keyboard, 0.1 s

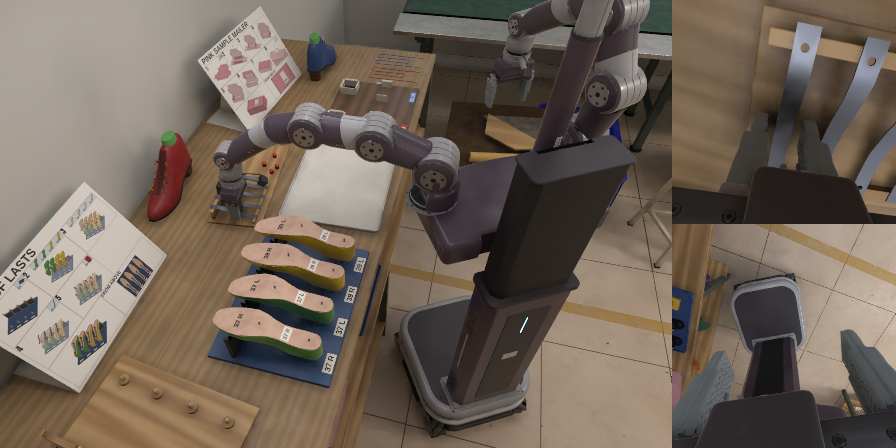R 455 836 1206, 0 100 0, 97 0 25, 94. L -346 1066 1006, -8 100 1, 16 1 99, 28. Base. Camera 1946, -3 75 66, 100 4 0

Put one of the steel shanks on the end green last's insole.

L> x28
